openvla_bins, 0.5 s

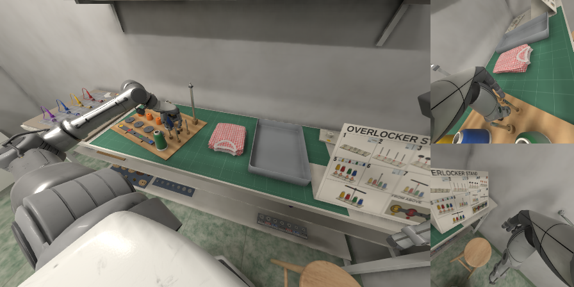R 312 131 195, 0 71 70, 99 7 -7, 104, tips 9 -10 133, 25 112 135, 7 113 135, -11 113 131. L -202 -83 716, 4 70 71, -92 31 -25, 12, tips 15 -30 134, 17 -70 135, 7 -47 80, -11 -44 72. Base. Camera 553, 0 -71 -70

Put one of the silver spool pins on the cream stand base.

128 128 128 128 128 128 255 128 128 128 128 128 128 128 128 128 128 128 128 128 137 137 128 128 128 29 129 126 128 128 129 128 128 128 128 128 128 128 128 128 128
